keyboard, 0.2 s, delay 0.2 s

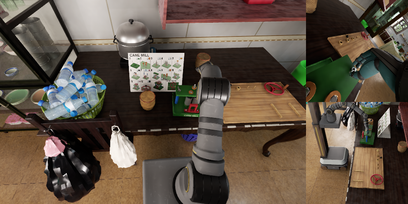R 369 620 588, 0 100 1, 97 0 26, 19, tips 9 23 104, 18 53 105, 4 55 106. Base. Camera 1543, 0 79 61, 100 0 0

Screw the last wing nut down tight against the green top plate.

> d1 s1 e3 x15 thumb 1 2 0 middle -1 -2 -1
